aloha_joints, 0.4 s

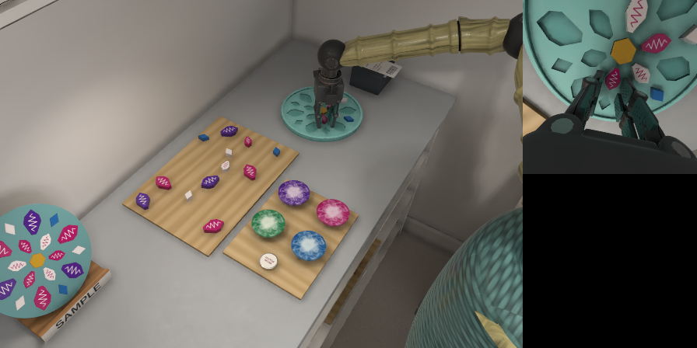R joints 117 60 51 97 102 73 75, 749 -448 832, -1 0 -100, -69 -72 0, 29. Torso joints 541. Base. Camera 142 542 1823, 45 -51 -74, -75 -66 0
[2.037, 1.039, 0.883, 1.692, 1.784, 1.280, 1.308, 0.25, 0.541, 0.000, 0.000, 0.000]

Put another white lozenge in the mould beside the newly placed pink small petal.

[2.076, 1.016, 0.919, 1.699, 1.816, 1.341, 1.344, 0.25, 0.542, 0.000, 0.000, 0.000]
